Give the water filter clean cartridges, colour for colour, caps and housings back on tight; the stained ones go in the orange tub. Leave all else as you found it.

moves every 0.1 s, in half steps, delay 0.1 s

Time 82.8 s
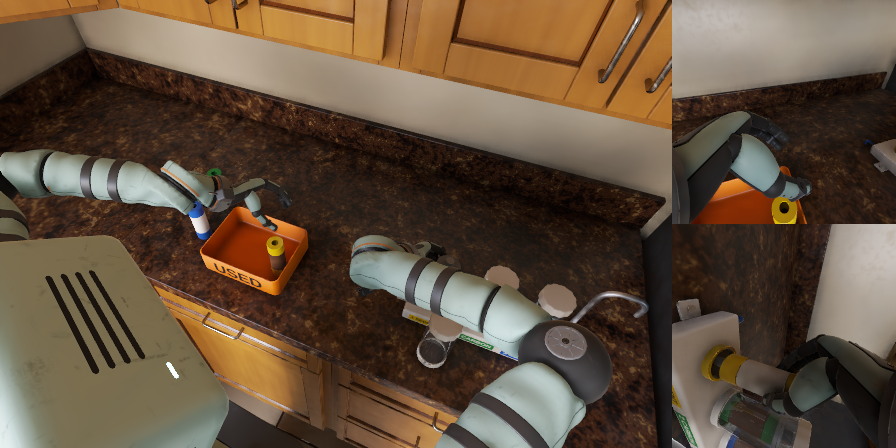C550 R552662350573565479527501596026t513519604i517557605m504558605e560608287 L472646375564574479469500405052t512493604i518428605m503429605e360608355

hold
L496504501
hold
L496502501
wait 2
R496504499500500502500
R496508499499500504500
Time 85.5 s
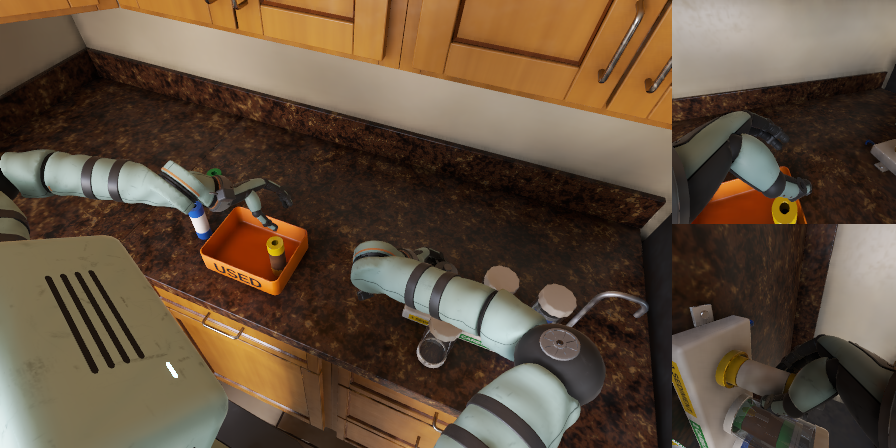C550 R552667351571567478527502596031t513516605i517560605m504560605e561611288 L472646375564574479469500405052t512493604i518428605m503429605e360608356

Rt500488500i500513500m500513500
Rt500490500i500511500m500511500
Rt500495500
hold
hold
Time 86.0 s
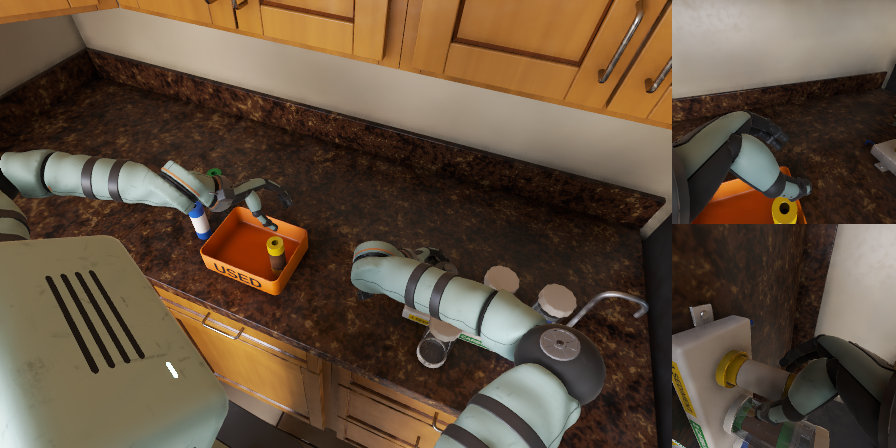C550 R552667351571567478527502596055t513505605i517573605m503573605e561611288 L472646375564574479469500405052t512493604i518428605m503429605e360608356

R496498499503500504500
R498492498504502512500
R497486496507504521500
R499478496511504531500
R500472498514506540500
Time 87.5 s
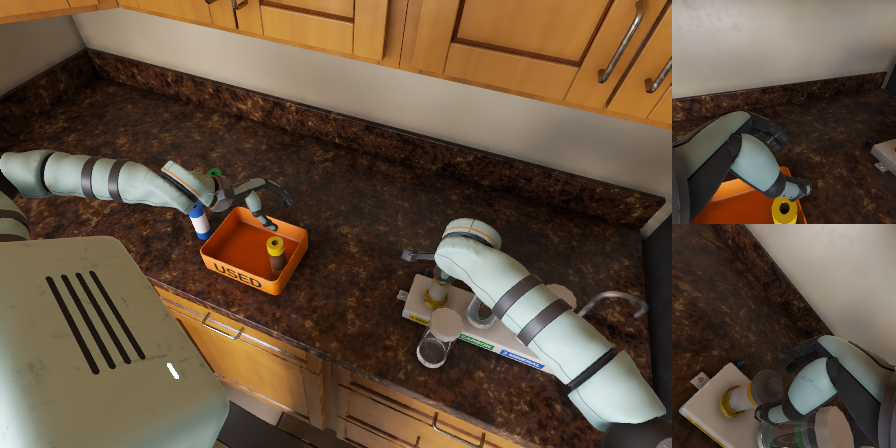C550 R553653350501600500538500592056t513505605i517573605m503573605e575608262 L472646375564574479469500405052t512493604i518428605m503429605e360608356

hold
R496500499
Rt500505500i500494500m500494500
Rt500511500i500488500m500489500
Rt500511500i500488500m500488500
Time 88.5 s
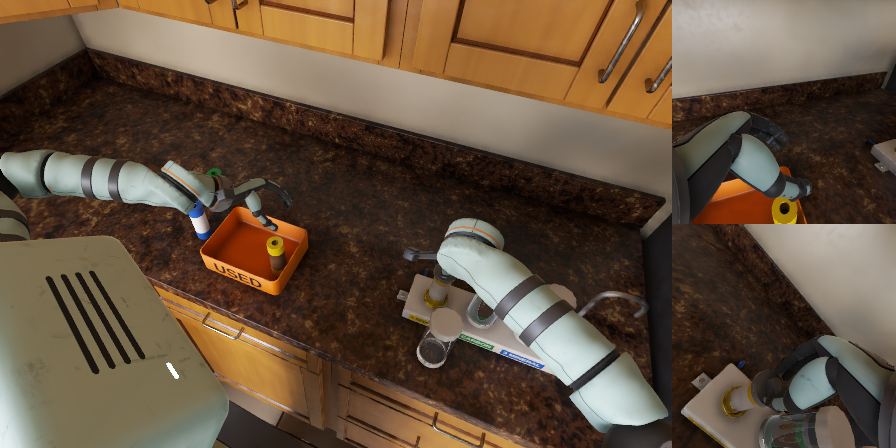C550 R553653350500600500538500592025t513520605i517557605m503558606e575608262 L472646375564574479469500405052t512493604i518428605m503429605e360608356

Rt500512497i500492498m500495498
Rt500501500i501500500m500499500
Rm500501501
R496502501i500504501m500502501
R494506501
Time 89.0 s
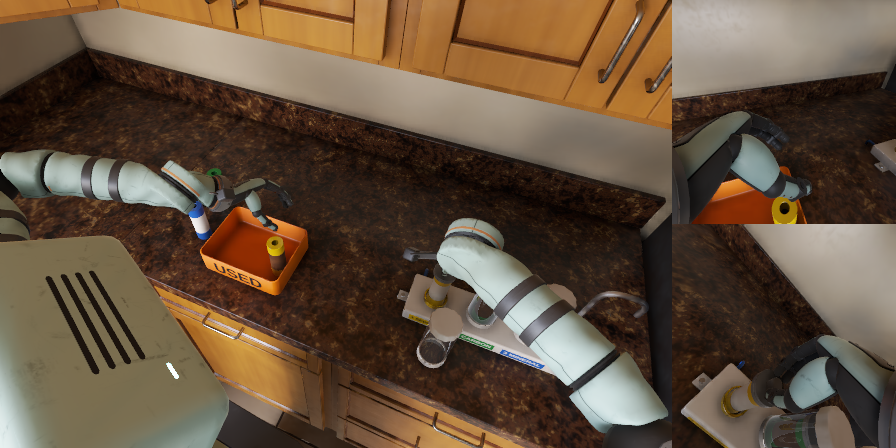C550 R553653350500600500538500592019t513524604i518555605m503555605e575608262 L472646375564574479469500405052t512493604i518428605m503429605e360608356

R494510499
R496512499
R496516499
R496520499500500498500
R498526498
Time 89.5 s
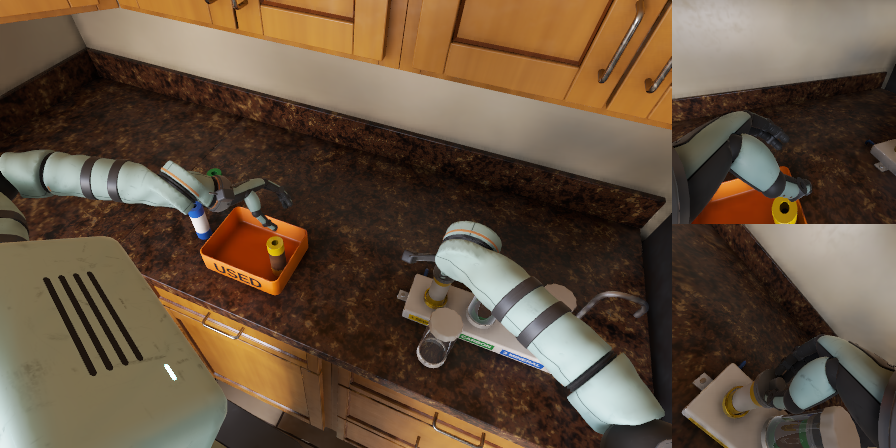C550 R552655350500600501538500592021t513522605i517556605m503556605e575609262 L472646374564574479469500405052t512493604i518428605m503429605e360608356

R498530500
R498536500
hold
R498538500i501500501
Rt500500501
hold
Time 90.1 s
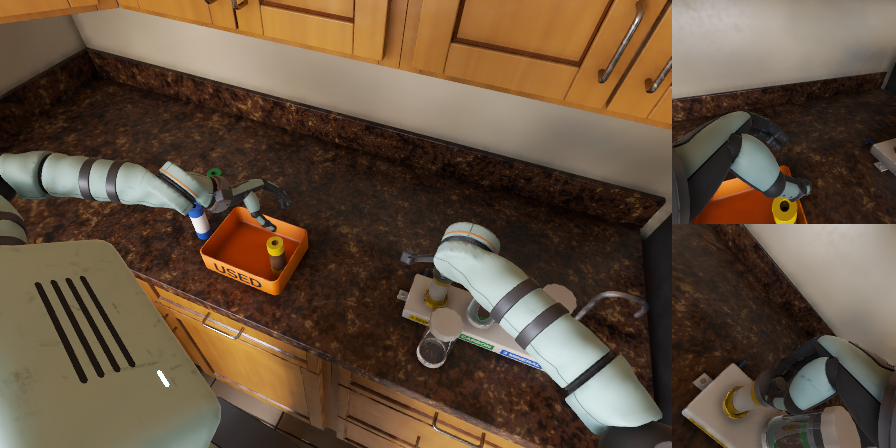C550 R552655350500600501538499592021t513523604i517556605m503556605e575610263 L472646374564574479469500405052t512493604i518428605m503429605e360608356

hold
R500518500t500493501i501507501m500508501
R500500500498498500500t500485500i501514500m500515500
R498478498500496500500t499476499i501522499m501523499
R495458493500494498500t500475498i501526498m501525498
R490456477500492498500t500486499i499514499m500513499
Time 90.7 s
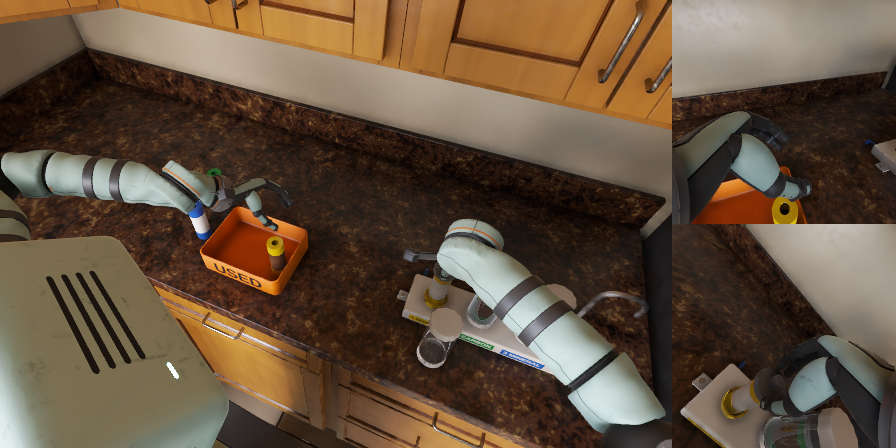C550 R553653351499600500537500593045t513511605i519568606m503569605e575609262 L473646375564574479469500405052t512493604i518428605m503429605e360608356

R487466457500490500500t500495500i499504500m500503500
R488482431500486500500t500501501e511482427
R485498415500482500500i500497501
R485512413500482500500
R484522423498484500500i500499500
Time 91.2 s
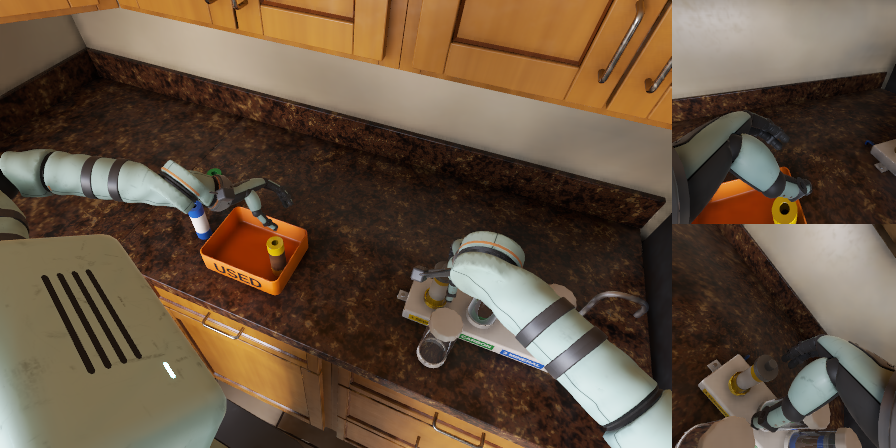C550 R551645337500600501526499597070t513498604i518580605m504581605e577603248 L472646375564574479469500405052t512493604i518428605m503429605e360607356

R488528447498488500500
R491528469498492500500
R494518485
R493508495
hold
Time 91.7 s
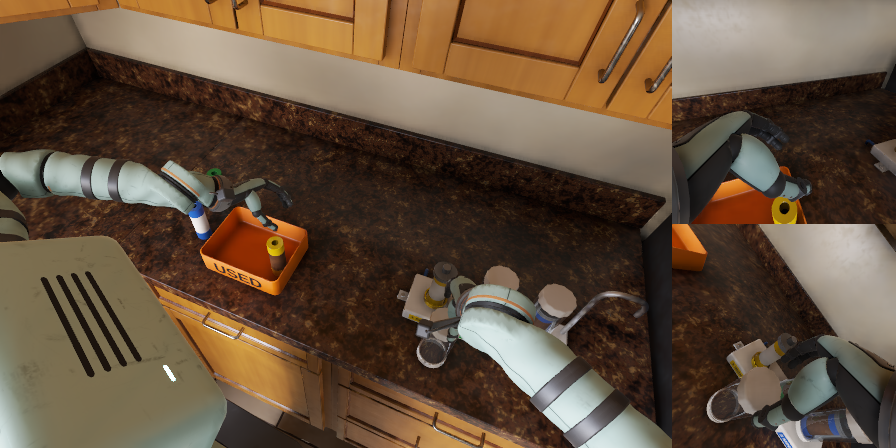C550 R549651324501600501517499599068t513499605i518579605m504580605e577603235 L472646375564574479469500405052t512493604i518428605m503429605e360608356

hold
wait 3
R494502501
hold
hold
R494518501
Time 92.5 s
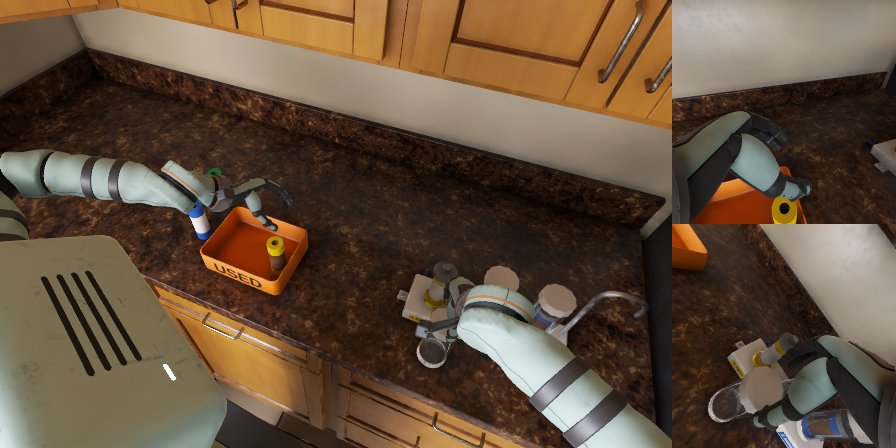C550 R549651324500600500517500599068t513499605i518579605m504580605e577604236 L472646375564574479469500405052t512493604i518428605m503429605e360608356

R492534501
R492536499
R494532499
R496520499
hold
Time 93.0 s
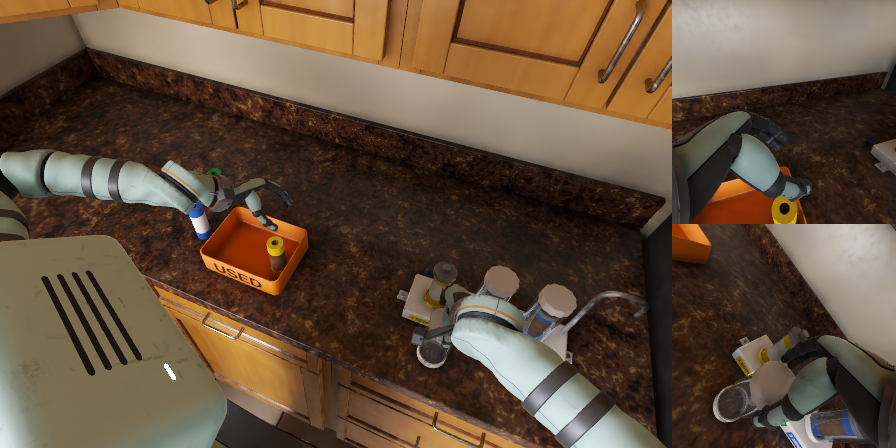C550 R549658324500600500517500599068t513499605i518579605m504580605e578606237 L472646375564574479469500405052t512493604i518428605m503429605e360608356

hold
hold
Rt500504500i500495500m500494500
hold
Ri500495500
Rt500504499i500495500m500495500
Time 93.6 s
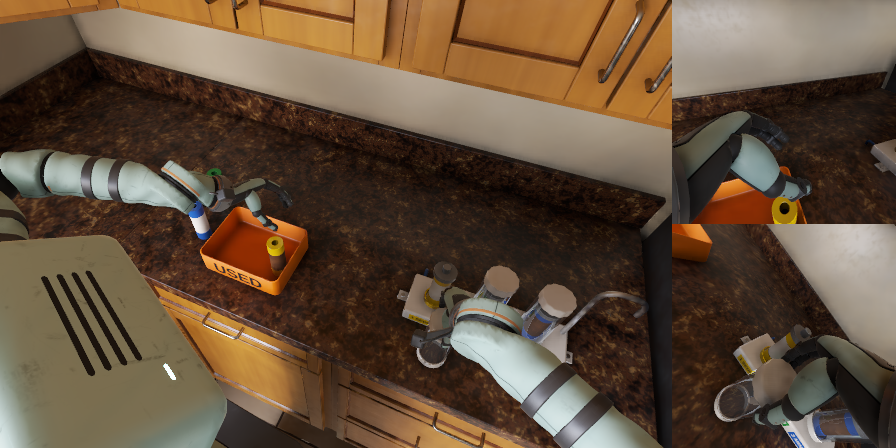C550 R549659324500600500517500599061t513502605i518575605m504575605e578607237 L472646375564574479469500405052t512493604i518428605m503429605e360608356

Rt500503500i500495500m500495500
Rt500504500i500495500m500495500
Rt500501500i500495500m500495500
Ri499500500m499495500
Rt500510500i500495500m500498500
Rt501521498i500489499m500496499
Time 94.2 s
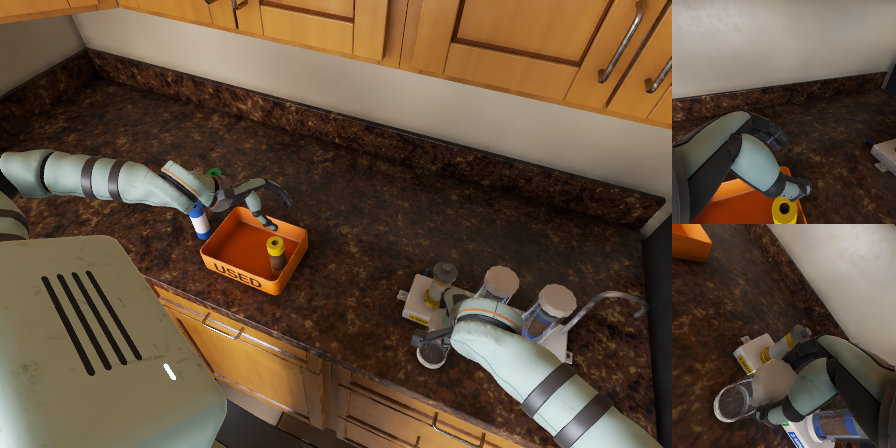C550 R549659324500600500517500599054t513503604i518570605m504569605e578607237 L472646375564574479469500405052t512493604i518428605m503429605e360608356

Rt501530496i500483498m500494499
Rt501527496m500492499
R494492501500498502500t502528495i499481497m500490498
R494472501500494502500
R496446501500486500500
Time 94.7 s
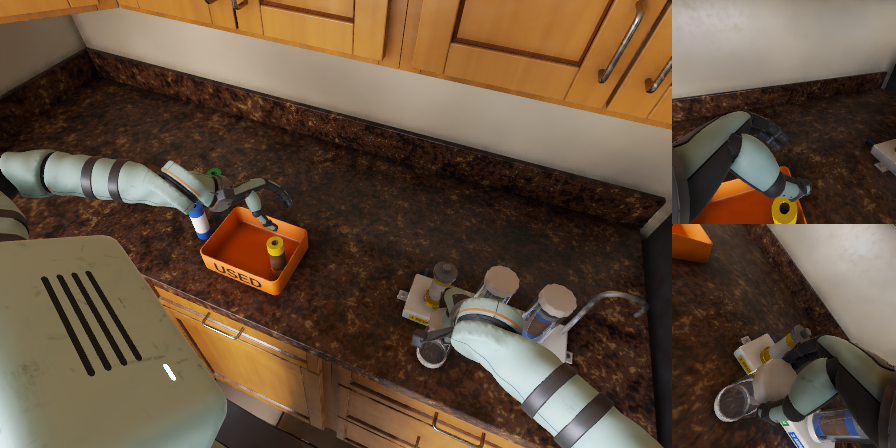C550 R549659324500600500516500599050t512507604i518570605m503570605e578606236 L472646375564574479469500405052t512493604i518428605m503429605e360608356

R494422503500472498500
R496404511500458500500
R499390520500444500500
R501386534500436500500
R503388548500432500500
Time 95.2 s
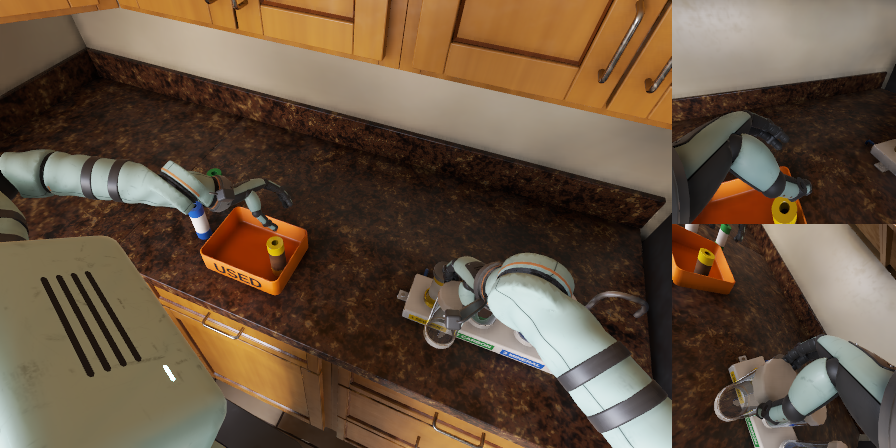C550 R549636326500600500484500599050t513507604i518570605m503570605e576601236 L472646375564574479469500405052t512493604i518428605m503429605e360608356

R505404560500434500500
R505430570500442500500 L494502501500500500500
R507458570502456500500
R507486562502470500500
R505508544500480500500
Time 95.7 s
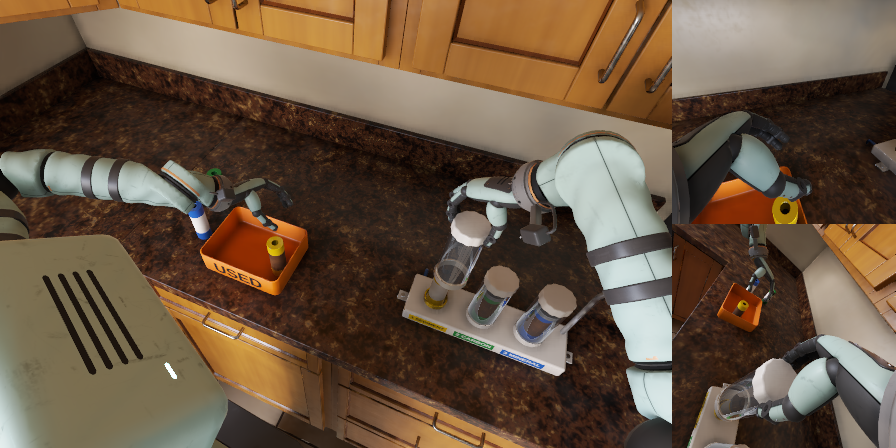C550 R552613345500600500432500573050t513507604i518570605m503570605e571599266 L472646375564574479469500405052t512493604i518428605m503429605e360607356

R502524524500488500500
R500526510502494498500
hold
hold
hold
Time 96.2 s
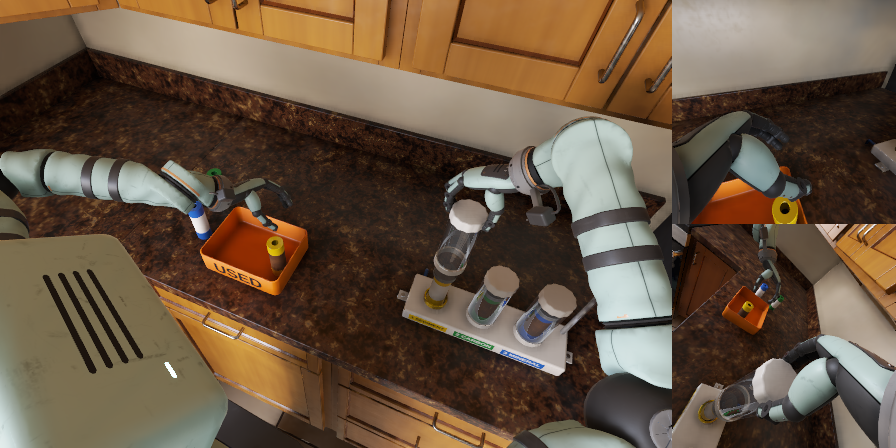C550 R553617350500600500426500567050t513507604i518570605m503570605e570601270 L472646375564574479469500405052t512493604i518428605m503429605e360607356

R496502499
R496510499498500500500
R496524499
R496544499498488502500
R496562499498468500500e500532516
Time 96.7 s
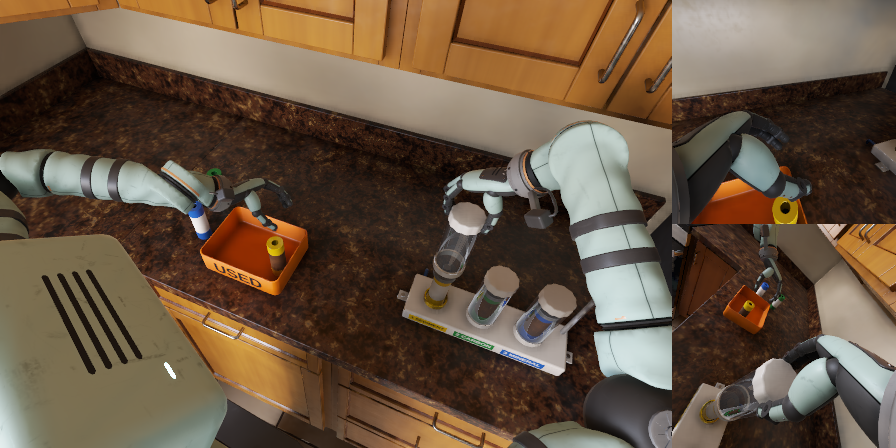C550 R553620350500600499426500567050t513507604i518570605m503570605e570602270 L472646375564574479469500405052t512493604i518428605m503429605e360607355

R496576499500452500500
R496584499500444500500
R494582499500448500500
R494568499500456500500
R495552497500466498500
